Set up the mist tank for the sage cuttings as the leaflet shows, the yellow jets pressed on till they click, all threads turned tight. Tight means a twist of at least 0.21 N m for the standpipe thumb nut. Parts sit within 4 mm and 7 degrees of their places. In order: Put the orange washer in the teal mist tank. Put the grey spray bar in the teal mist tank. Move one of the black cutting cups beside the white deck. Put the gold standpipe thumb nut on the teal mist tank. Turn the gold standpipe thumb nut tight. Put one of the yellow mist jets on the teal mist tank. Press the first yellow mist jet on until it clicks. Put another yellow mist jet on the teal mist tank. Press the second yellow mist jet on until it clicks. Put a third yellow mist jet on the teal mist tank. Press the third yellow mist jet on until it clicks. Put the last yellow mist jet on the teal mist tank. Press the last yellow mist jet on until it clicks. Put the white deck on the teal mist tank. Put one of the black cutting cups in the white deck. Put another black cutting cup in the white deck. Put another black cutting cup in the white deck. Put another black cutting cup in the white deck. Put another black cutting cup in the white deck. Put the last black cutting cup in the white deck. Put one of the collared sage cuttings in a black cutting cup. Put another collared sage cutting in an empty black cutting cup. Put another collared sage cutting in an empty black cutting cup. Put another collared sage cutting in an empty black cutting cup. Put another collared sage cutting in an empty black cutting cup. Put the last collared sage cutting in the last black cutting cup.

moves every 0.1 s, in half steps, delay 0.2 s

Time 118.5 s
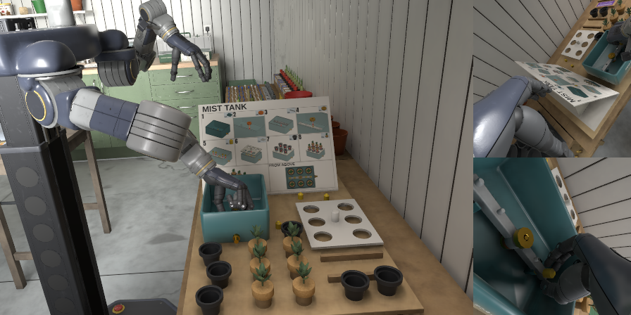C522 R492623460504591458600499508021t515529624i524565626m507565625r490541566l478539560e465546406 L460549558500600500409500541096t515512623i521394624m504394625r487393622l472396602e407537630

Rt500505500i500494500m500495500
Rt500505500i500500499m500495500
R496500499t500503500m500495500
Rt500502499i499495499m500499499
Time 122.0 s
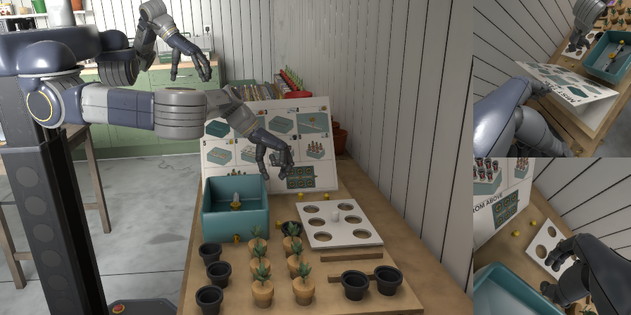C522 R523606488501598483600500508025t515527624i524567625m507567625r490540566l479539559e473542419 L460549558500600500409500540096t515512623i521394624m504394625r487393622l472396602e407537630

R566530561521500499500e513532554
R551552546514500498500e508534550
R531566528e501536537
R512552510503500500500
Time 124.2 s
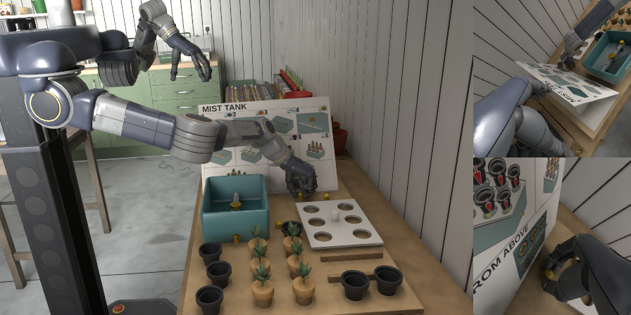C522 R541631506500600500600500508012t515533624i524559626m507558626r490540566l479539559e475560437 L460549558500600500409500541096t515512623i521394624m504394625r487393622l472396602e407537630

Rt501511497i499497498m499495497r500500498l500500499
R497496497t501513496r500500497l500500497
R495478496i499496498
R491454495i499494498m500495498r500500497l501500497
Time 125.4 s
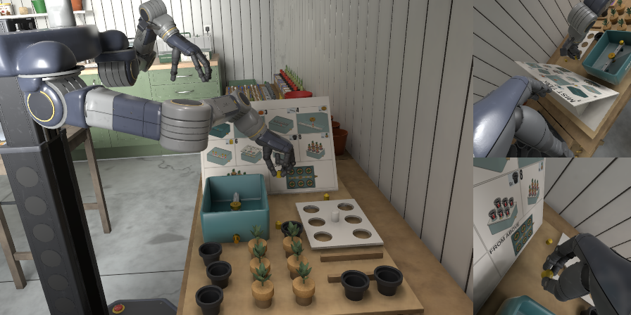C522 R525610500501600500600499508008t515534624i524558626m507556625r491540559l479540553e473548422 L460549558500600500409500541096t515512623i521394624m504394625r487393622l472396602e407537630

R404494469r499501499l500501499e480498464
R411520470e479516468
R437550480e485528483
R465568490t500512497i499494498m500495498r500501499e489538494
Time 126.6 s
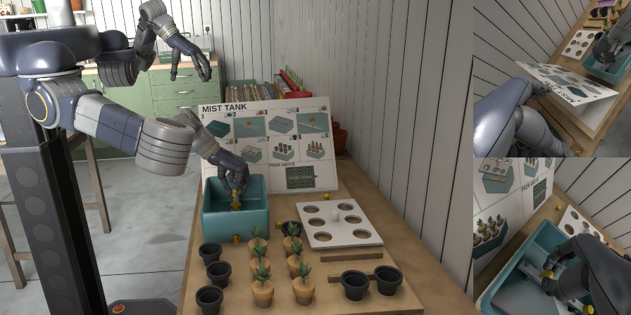C522 R493618490500600500600500508008t515534624i524558625m506556625r490543556l478542551e466554410 L460549558500600500409500541096t515512623i521394624m504394625r487393622l472396602e407537630

R498510499
R498512499
R498512499
R498510499
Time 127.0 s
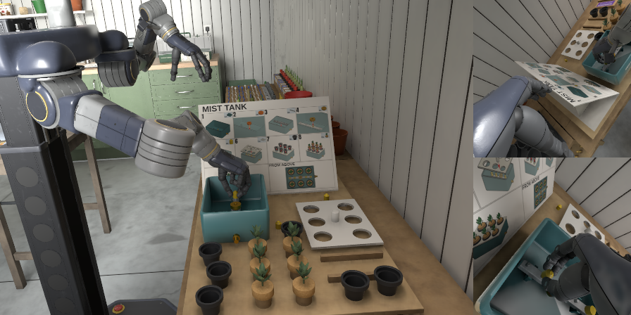C522 R493619490500600500600500508008t515534624i524558625m506556625r490543556l478542551e466555410 L460549558500600500409500541096t515512623i521394624m504394625r487393622l472396602e407537630

hold
hold
hold
R498500499t500505499i499497499m500498499
Rt500501500i500499500m500499500
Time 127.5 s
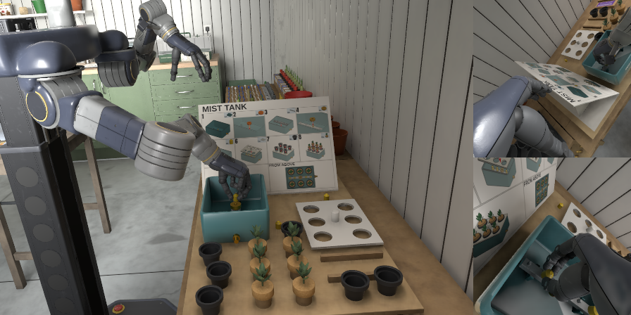C522 R493621490500600500600500508008t515534624i524558625m506556625r490543556l478542551e465556410 L460549558500600500409500541096t515512623i521394624m504394625r487393622l472396602e407537630

Rt500499500i500502500m500501500
R498500499t500498500i500503500m500503500
Rt500497500i500504500m500504500
R498496499t500495500i500505500m500507500r500499502l500499501
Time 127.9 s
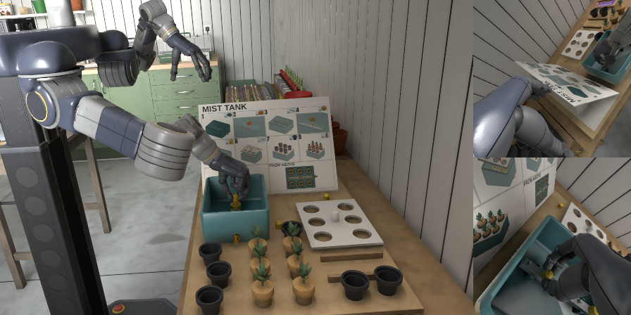C522 R494621490500600500600500508011t515532625i524559625m506558626r490543556l478542551e465556410 L460549558500600500409500541096t515512623i521394624m504394625r487393622l472396602e407537630

R498482499t500498500r500497503l500498505
R500468500r500498506l501498505e506478499
R517462501r500499504l501498504
R532466502l501500504
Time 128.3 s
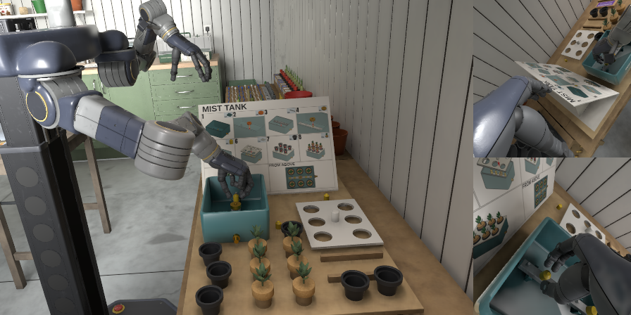C522 R494620490500600500600500508021t515528624i524564625m506564626r490541558l478540552e465556410 L460549558500600500409500541096t515512623i521394624m504394625r487393622l472396602e407537630

R523486500r500500502
R508504499r500500502l500500503
Rr500500502
Rr500500502l500500501
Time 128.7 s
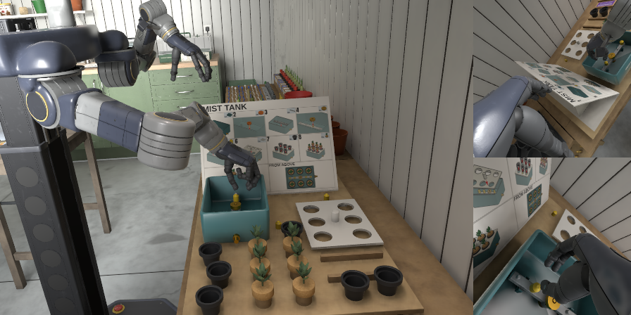C522 R499614490500600500600500508021t515529624i524565625m506565626r490540563l479539558e467551410 L461549558500600500409500541096t515512623i521394624m504394625r487393622l472396602e407537630

Rr500500502
Rr500500502
R497502497
R497514497
R497526497
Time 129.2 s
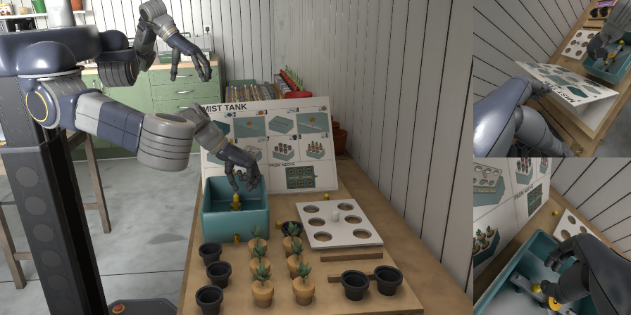C522 R499615490500600500600500508021t515529624i524565625m506565626r490540566l479539560e467552410 L460549558500600500409500541096t515512623i521394624m504394625r487393622l472396602e407537630

R501530496
R502532491e497510500
R503538490
R504544488
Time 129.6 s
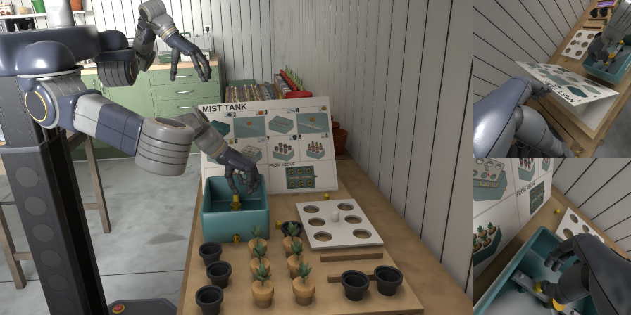C522 R499618491501600501600499508022t515529624i524565625m506565626r490540566l479539560e466554410 L460548558500600500409500540096t515512623i521394624m504394625r487393622l472396602e407537630

R503546490
hold
hold
Rt499499502
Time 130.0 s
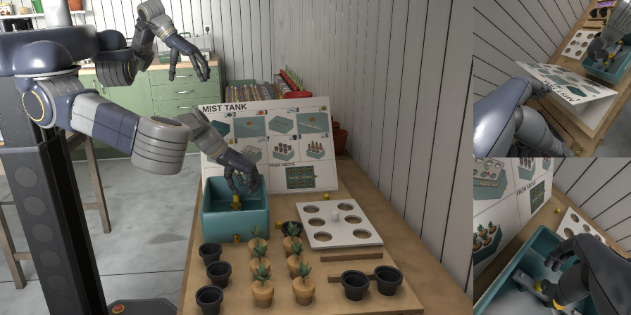C522 R498618490500600502600500508021t515529623i524565625m506565626r490540566l479539560e466554409 L459548558500600500409500541096t515512623i521394624m504394625r487393622l472396602e407537630

R505540491
R502516494
R496494499t499499502
R479490501e505492507
R463494498498500496500
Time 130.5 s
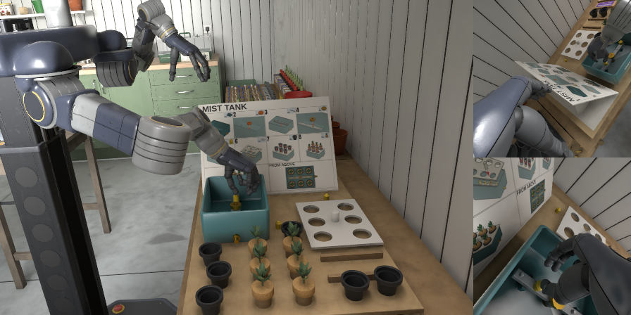C522 R498618490499600501600501508020t516530624i524565625m506565626r490540566l479539560e466554409 L460549558500600500409500541096t515512623i521394624m504394625r487393622l472396602e407537630

R468508498t500500499
R484524497
R498526499
R501520498
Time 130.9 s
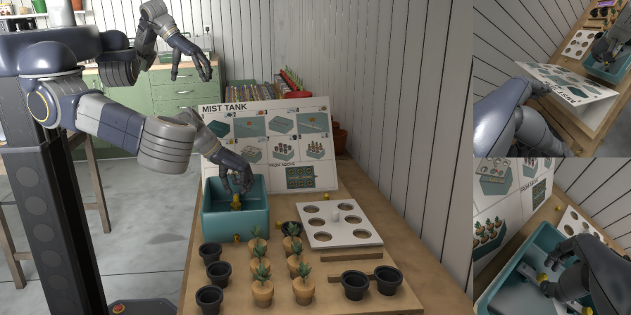C522 R493618490500600500600500508022t515528625i524565625m506565626r490540566l479539560e466554410 L461548558500600500409500541096t515512623i521394624m504394625r487393622l472396602e407537630

hold
R498502499
hold
Rt500505500i500495500m500494500
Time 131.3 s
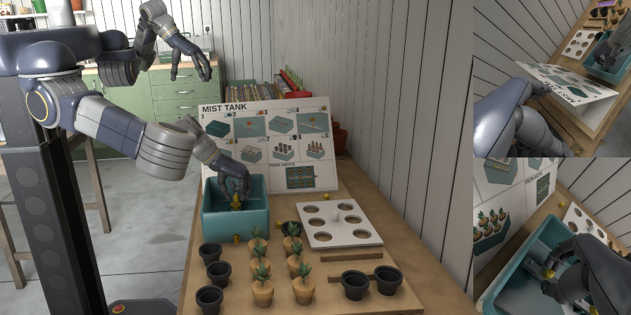C522 R493622490500600500600500508022t515528624i524565625m506565626r490540566l479539560e466556411 L461549558500600500409500541096t515512623i521394624m504394625r487393622l472396602e407537630

hold
Rt500505500i500495500m500494500
Rt500504500i500494500m500494500
Rt500502500m500494500
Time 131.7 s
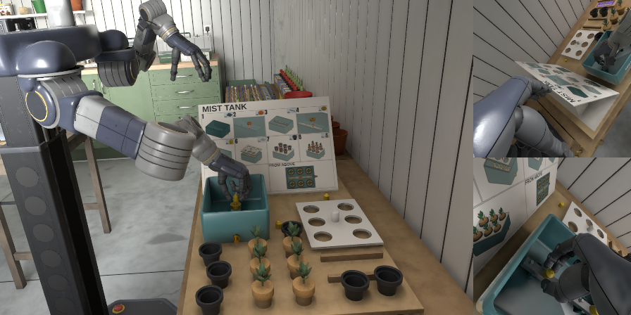C522 R493622490500600500600500508014t515532624i524561626m506561626r490540566l479539560e466556411 L460549558500600500409500541096t515512623i521394624m504394625r487393622l472396602e407537630

Ri500499499m500498499
Rt501504499i499499499m500498498r500500498l500500498
Rr500500497
R496496499l501500497
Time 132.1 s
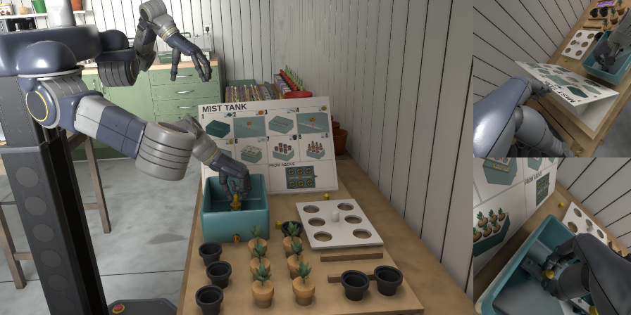C522 R494622490500600500600500508010t515533625i524558626m506557627r490540566l479539560e466556410 L460549558500600500409500541096t515512623i521394624m504394625r487393622l472396602e407537630

R498490499r500501498l501501498
R498488499
R498490499
hold
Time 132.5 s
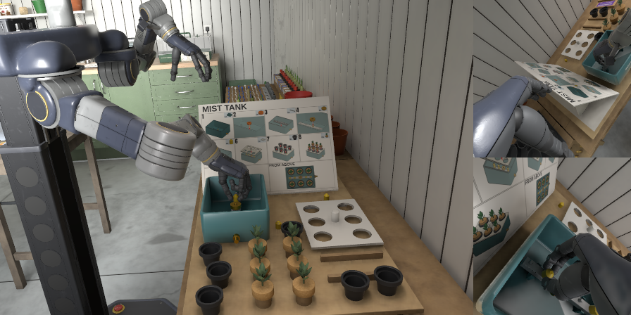C522 R493622490500600499600500508010t515534625i524559626m506558626r490540563l479539557e466556410 L461549558500600500409500541096t515512623i521394624m504394625r487393622l472396602e407537630

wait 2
Rt500502499i500499499m500499499
Rt500501500i500501500m500501500
Rt500499500i500502500m500502500
Rt500497500i500503500m500503500
Rt500496500i500504500m500504500
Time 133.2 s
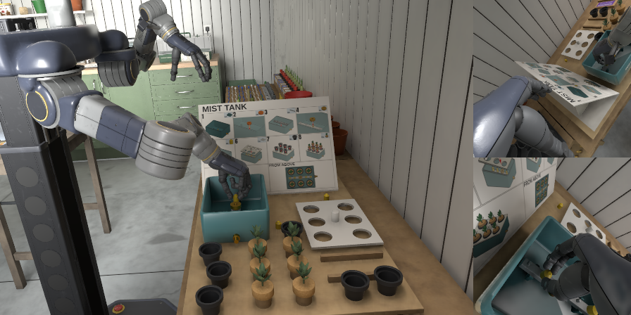C522 R493621490500600500600500508012t515533625i524560626m506559626r490541562l479540556e466556410 L460549558500600500409500541096t515512623i521394624m504394625r487393622l472396602e407537630

Rt500496500i500505500m500506500r500500501l500500501
Ri500503500m500504500r500500502l500500502
Ri500501500
Rr500500502
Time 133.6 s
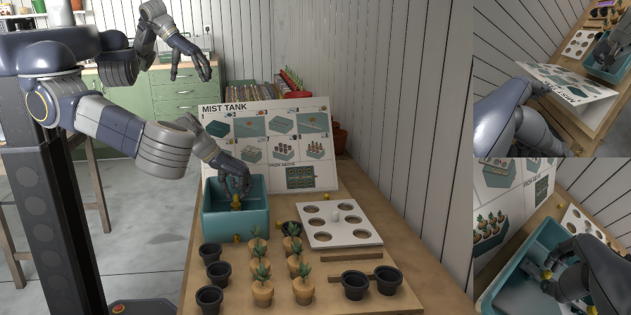C522 R493621490500600500600500508021t515529625i524565626m506564626r490541563l479540557e466556410 L460549558500600500409500541096t515512623i521394624m504394625r487393622l472396602e407537630

Rl500499501
hold
Rr500500501l500499501
R498488499
R498466499e504480498
R509444502t500498500i500502500m500502500e508464496
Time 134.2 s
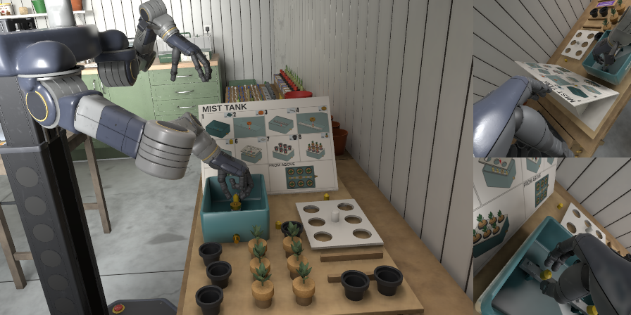C522 R493620490500600500600500508022t515528625i524565626m507565626r490541566l479539559e466556410 L460549558500600500409500541096t515512623i521394624m504394625r487393622l472396602e407537630

R527426504e510454500
R553436507500498500500i500501500
R577466513500496500500
R593494515502496501500e514492521
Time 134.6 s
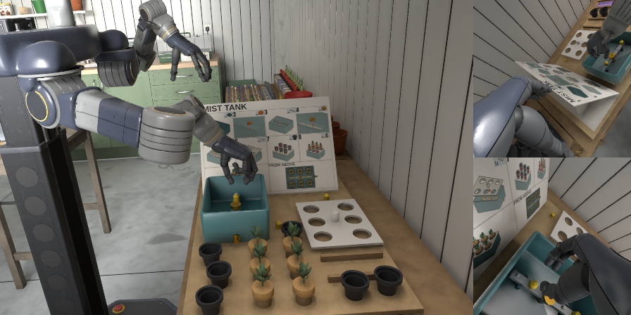C522 R498607491500600500600500508026t515527625i524567626m507567626r490541566l479539559e467549410 L460549558500600500409500541096t515512623i521394624m504394625r487393622l472396602e407537630

R597510516502496501500e516500528
R597516516501496498500e516508534
R596518515500496497500e519508541
R596518515e519510546
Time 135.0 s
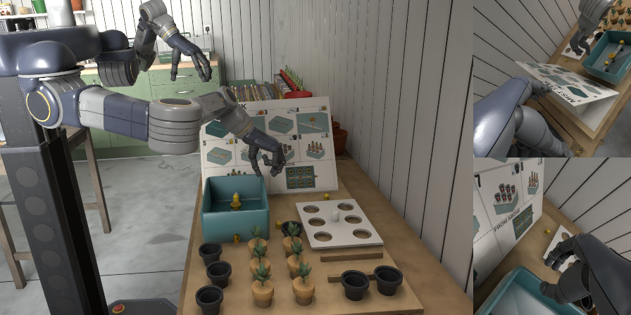C522 R518607495499600500599501511026t515526625i524567626m507567626r490541566l479539559e470546415 L461549558500600500409500541096t515512623i521394624m504394625r487393622l472396602e407537630

R596518515501496498500e518514551
R596520515e516514554
R597520514501496498500e517514565
R587528513e512520568
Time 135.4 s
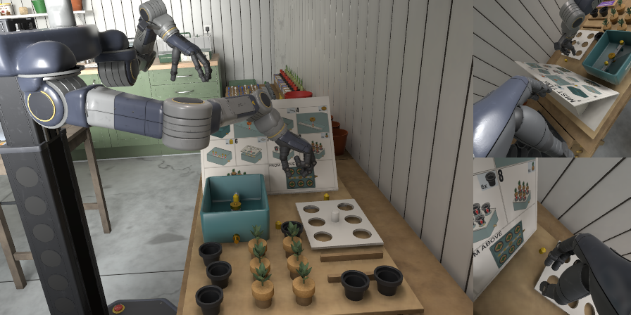C522 R540611498499600500599501514026t515526625i524567626m507567626r490541566l479539559e474548425 L460549558500600500409500540096t515512623i521394624m504394625r487393622l472396602e407537630

R572540512500498497500e506524569
R546542506500498497500
R519530502
R501516498
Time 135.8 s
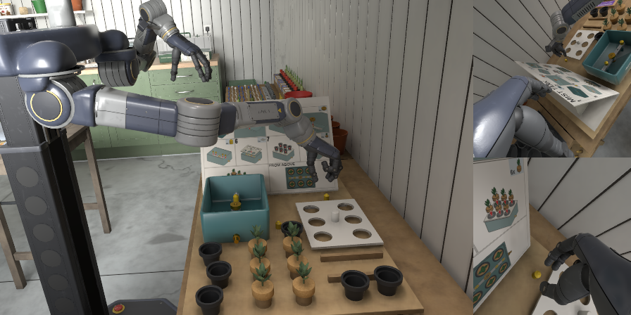C522 R558618501499600500599501516026t515526625i524567626m507567626r490541566l479539559e477552440 L461549558500600500409500541096t515512623i521394624m504394625r487393622l472396602e407537630

hold
hold
R498500499
R498500499
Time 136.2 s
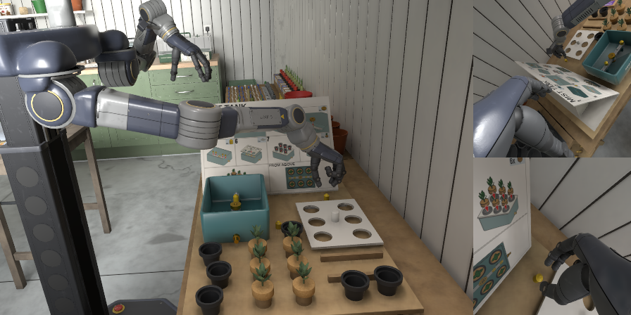C522 R560621502500600500599500516026t515526625i524567626m507567626r490541566l479539559e477554443 L460549558500600500409500541096t515512623i521394624m504394625r487393622l472396602e407537630

hold
R497506497
R498522496
R500534497
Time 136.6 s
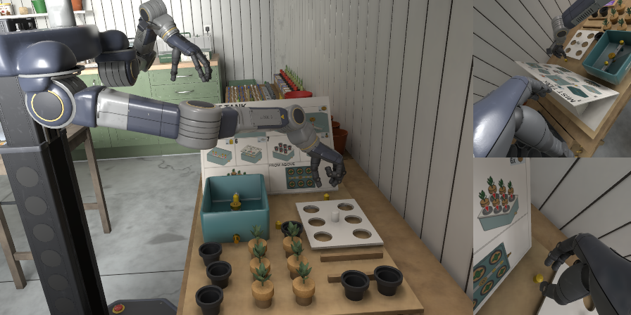C522 R560621502500600500599500516026t515526625i524567626m507567626r490541566l479539559e477554443 L460549558500600500409500541096t515512623i521394624m504394625r487393622l472396602e407537630

R500540497
R498536496t500507500i500494500m500494500
R498522496
R497510500i500494500m500494500
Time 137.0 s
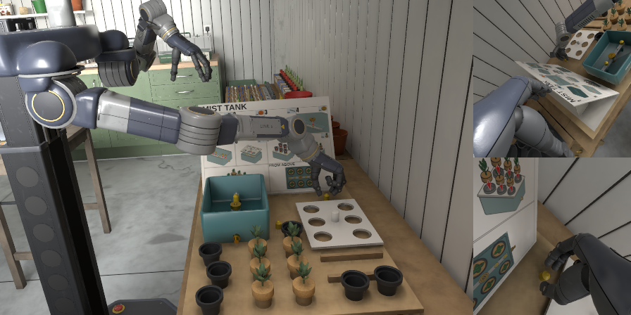C522 R560628501500600500599500516026t515526625i524567626m507567626r490541566l479539559e477558445 L460549558500600500409500541096t515512623i521394624m504394625r487393622l472396602e407537630

Rt500506500i500494500m500494500
Rt500505500i500494500m500494500
Rt500501499i500493499m500496499
Rt500506498i499497499m500497498
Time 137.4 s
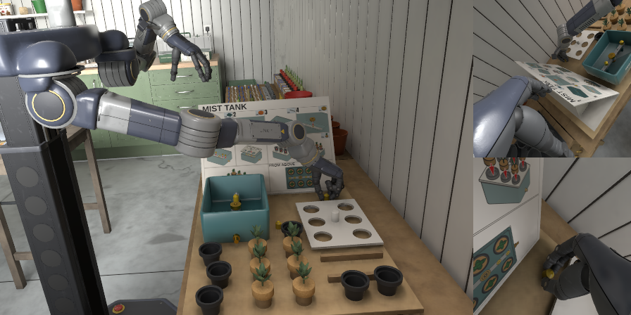C522 R560632501500600500599500516011t515534625i524559626m507559626r490541566l479539559e476560446 L460549558500600500409500541096t515512623i521394624m504394625r487393622l472396602e407537630

Rt501513496i498496498m499495497r500500497l500501498
Rt502519494i498495498m499494497l501500497
R497488497t502517494i499494497l501501497
R495466496i499492497m500493497r500500497l501501498
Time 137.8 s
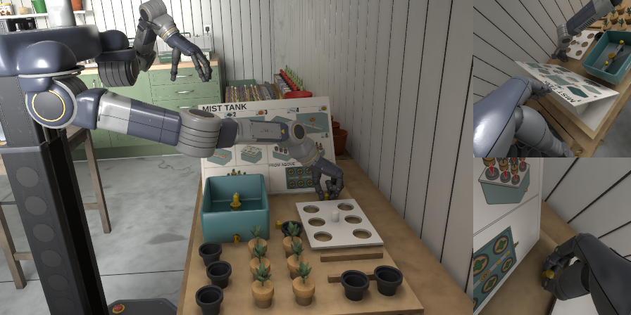C522 R560632501500600500599500516009t515534625i524557626m506558626r490541564l479539558e476560446 L460549558500600500409500541096t515512623i521394624m504394625r487393622l472396602e407537630

R485444490t501515495i498491497m500492497l500500498e505468465
R465426482r499500497l500500498
R446428472
R428446462r500500497l500501498
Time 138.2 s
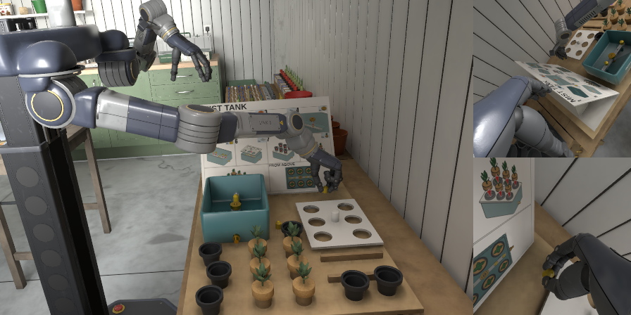C522 R558623500500600500599500516007t515536624i524558626m506558626r491541561l479540555e477556442 L461549558500600500409500541096t515512623i521394624m504394625r487393622l472396602e407537630

R414464457e476480412
R408474455e473482419
R408480455r500501498l500501498e466486421
R408482455e464490430
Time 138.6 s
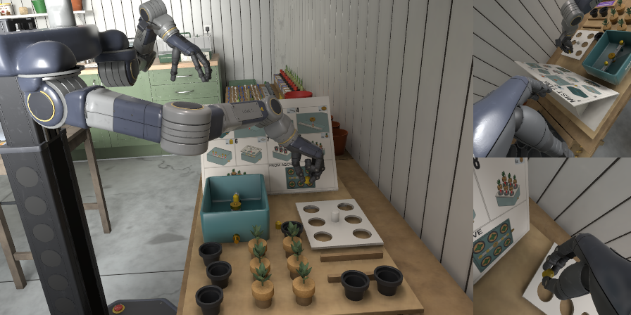C522 R542612492501600500599499516008t515535624i524558626m506558626r490540558l479541553e474550424 L460549558500600500409500541096t515512623i521394624m504394625r487393622l472396602e407537630

R408482455e462490436
R408482455r499501499e458488438
R408482455
R408482455
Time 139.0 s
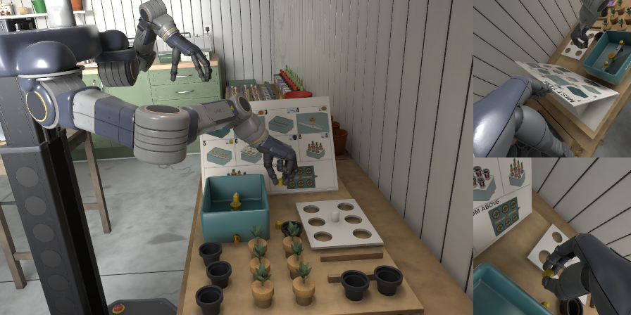C522 R522608482501600500599499516008t515535624i524558626m506558626r490541557l478542551e465547407 L460549558500600500409500541096t515512623i521394624m504394625r487393622l472396602e407537630

R410492456e447496447
R411508457e443502449
R426532464e450514463
R452558477
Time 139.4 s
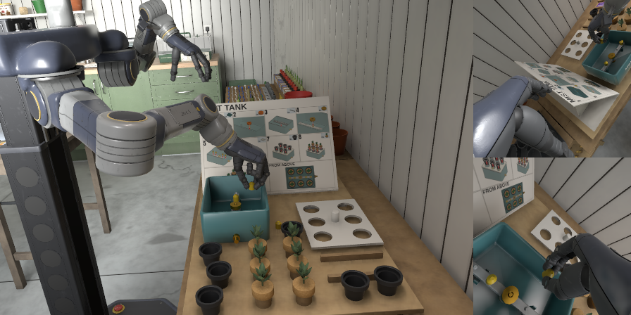C522 R502606473501600500599499516008t515535624i524558626m506558626r490542556l478542551e454546394 L460549558500600500409500541096t515512623i521394624m504394625r487393622l472396602e407537630

R473560489
R490538497
R497516500
R497506500
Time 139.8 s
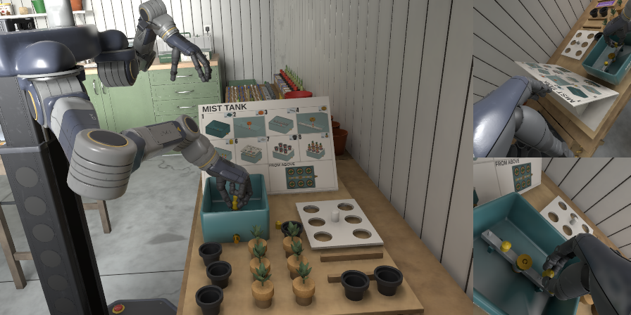C522 R493616468500600500599500516008t515535624i524558626m506558626r490542556l478542551e445552388 L460549558500600500409500541096t515512623i521394624m504394625r487393622l472396602e407537630

hold
hold
hold
R498506499
R497516500
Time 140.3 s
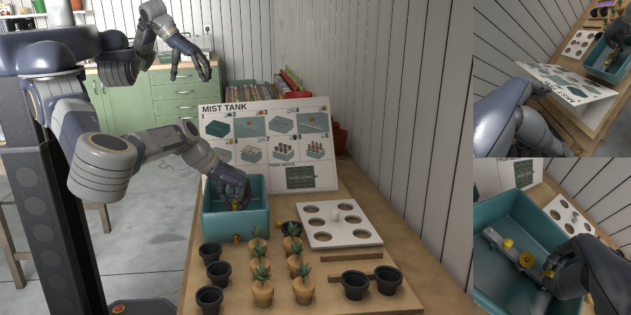C522 R493618468500600500599500516008t515535624i524558626m506558626r490542556l478542551e445554388 L460549558500600500409500541096t515512623i521394624m504394625r487393622l472396602e407537630

R497516500
R498512499500498500500
R498506499
hold
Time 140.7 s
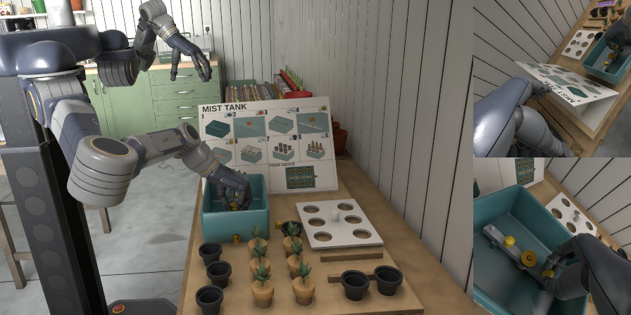C522 R493621468500600500599500516008t515535624i524558626m506558626r490542556l478542551e445555389 L460549558500600500409500541096t515512623i521394624m504394625r487393622l472396602e407537630

hold
R497500500t501508498i499496498m500496498
Rt501500500i500499500m500499500
R498500499t500499500i500502500m500502500
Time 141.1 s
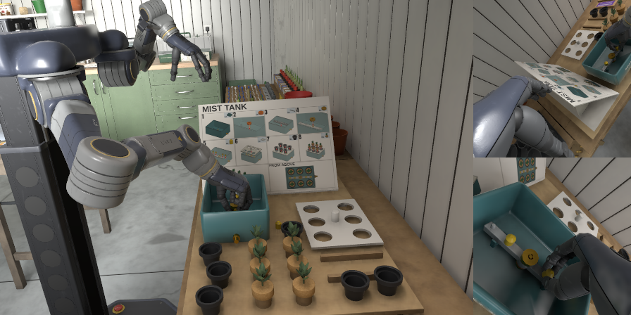C522 R493621468500600500599500517008t515535624i524558626m506558626r490542556l478542551e444556389 L460549558500600500409500541096t515512623i521394624m504394625r487393622l472396602e407537630

R498500499t500498500i500503500m500503500
Rt500497500i500504500m500504500
R498496499t500494500i500507500m500507500r500499502l500499501
R500482500t500496500i500505500m500505500r501497503l500499504
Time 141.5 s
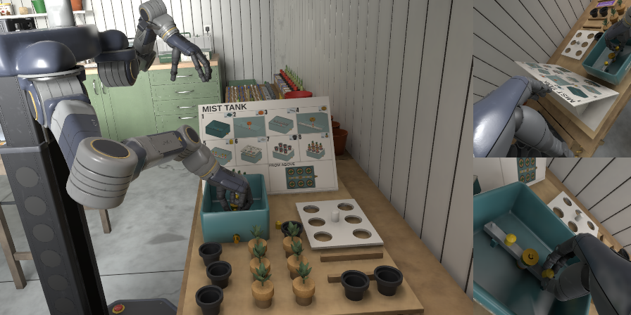C522 R493622468500600500599500517013t515533625i524560626m506560626r490542556l478542551e444556389 L460549558500600500409500541096t515512623i521394624m504394625r487393622l472396602e407537630

R502466501i500502499m500502499r500499506l500499503e508476499
R517462504r500500504l501499505e517470504
R533466503r500499503e521472509
R526486503r500500502l501499504
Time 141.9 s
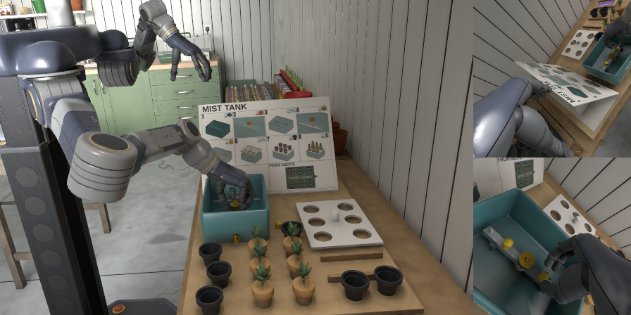C522 R494617468500600500599500517022t515529625i524565625m506565625r490540561l478540554e445553388 L460549558500600500409500541096t515512623i521394624m504394625r487393622l472396602e407537630

R509504502r500500502
Rr500500502
Rr500500502l500500501
hold
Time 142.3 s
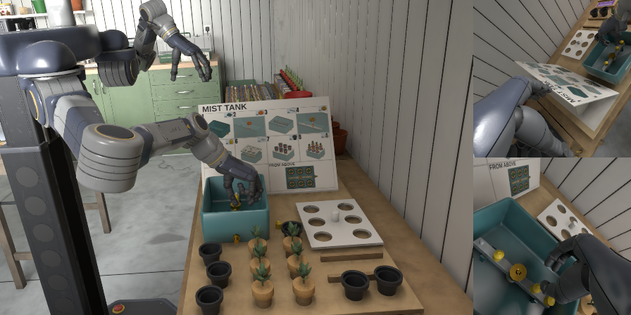C522 R498615469500600500599500517022t515528625i524565625m506565625r490540564l479539559e448550390 L461549558500600500409500541096t515512623i521394624m504394625r487393622l472396602e407537630

Rr500501501
R497502500
R498512499
R498524499
R501530496
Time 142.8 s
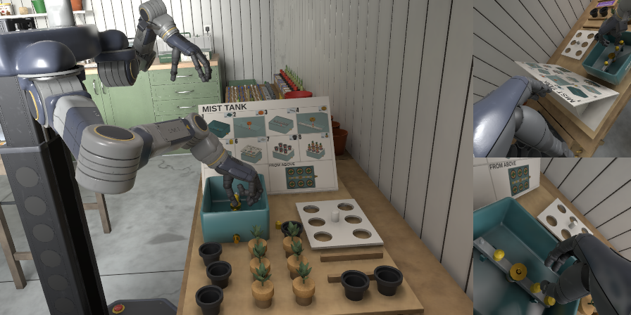C522 R498615469500600500599500517022t515528625i524565625m506565625r490540566l479539560e448551390 L460549558500600500409500541096t515512623i521394624m504394625r487393622l472396602e407537630

R503532493
R503538493
R503544490
hold
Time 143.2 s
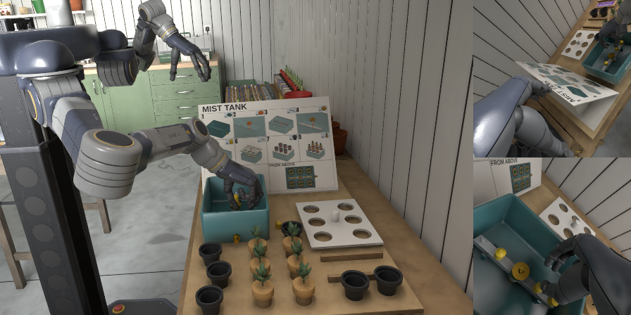C522 R498618469500600501598500517022t515528624i524565625m506565625r490540566l479539560e447553390 L460548558500600500409500540096t515512623i521394624m504394625r487393622l472396602e407537630

R504544488
hold
hold
R501516493497504497500t500499502e502504501
